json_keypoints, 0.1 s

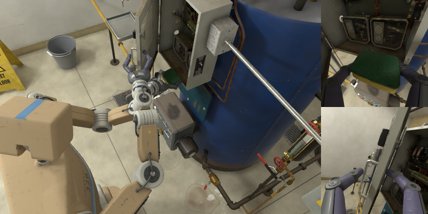R 479 294 683, 36 93 7, 90 -36 26, 48, tips 0 -32 146, 0 32 147. L 644 271 474, 84 37 -39, 40 -91 0, 81, tips 0 53 146, 0 -45 147. Camera 155 -467 1512, 29 48 -83, 88 -47 3
{"right": {"points": [436.1, 182.3, 674.5, 448.4, 306.4, 673.8, 509.2, 281.9, 691.3], "thumb": [0.0, -32.3, 146.1], "index": [0.0, 32.2, 146.7]}, "left": {"points": [542.6, 225.9, 520.5, 664.3, 224.2, 474.1, 623.4, 316.9, 473.9], "thumb": [0.0, 52.8, 145.6], "index": [0.0, -45.2, 146.6]}}

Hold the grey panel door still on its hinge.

{"right": {"points": [436.0, 182.1, 674.7, 452.5, 304.5, 675.2, 504.9, 283.4, 690.3], "thumb": [0.0, -27.3, 146.1], "index": [0.0, 27.9, 146.7]}, "left": {"points": [553.1, 233.5, 522.1, 671.4, 238.6, 474.7, 636.4, 318.0, 475.1], "thumb": [0.0, 49.9, 145.9], "index": [0.0, -39.3, 146.6]}}
